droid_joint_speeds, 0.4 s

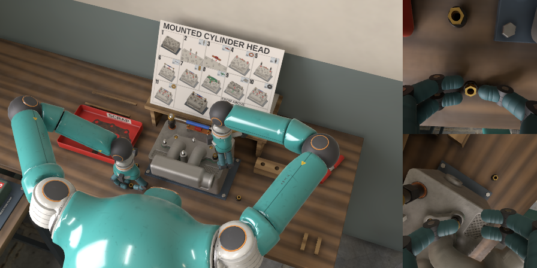R joints 101 54 -84 110 95 -79 -133, 422 -101 165, 1 0 -100, -86 -51 0, 27, tips 0 -23 129, 12 21 131, -12 21 130. L joints 86 63 -103 125 -112 60 -8, 331 193 1, 0 0 -100, -8 -100 0, 18, tips 0 19 130, 12 -16 131, -12 -16 131. Torso joints 471. Base. Camera -427 -299 1531, 55 17 -82, 27 -96 -2

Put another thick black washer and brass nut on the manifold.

[-0.30, 0.23, -0.15, 0.29, -0.33, 0.22, 0.89, 0.79, 0.000, 0.000, 0.000, 0.000, 0.000, 0.000, 0.000, 0.000, 0.000, 0.00, 0.00, 0.00, 0.00, 0.00, 0.00, 0.00, 0.96, 0.000, -0.011, 0.000, 0.000, 0.016, 0.000, 0.000, 0.014, 0.000, 0.000, 0.000, 0.000, 0.000]
